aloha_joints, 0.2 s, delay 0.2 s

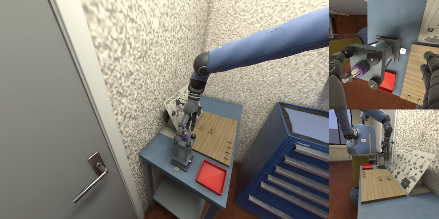R joints 125 21 -122 111 -53 43 -158, 610 0 175, -34 13 -93, 88 -32 -36, 152, tips 0 -92 176, 15 91 178, -15 91 178. Torso joints 634. Base. Camera 143 11 619, 81 17 -55, 20 -98 0
[2.178, 0.372, -2.127, 1.944, -0.930, 0.754, -2.758, 1.00, 0.000, -0.092, 0.176, 0.015, 0.091, 0.178, -0.015, 0.091, 0.178, 0.634, 0.000, 0.000, 0.000]

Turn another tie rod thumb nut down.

[2.168, 0.333, -2.119, 1.906, -0.933, 0.742, -2.745, 1.00, 0.000, -0.093, 0.176, 0.015, 0.091, 0.178, -0.015, 0.091, 0.178, 0.634, 0.000, 0.000, 0.000]
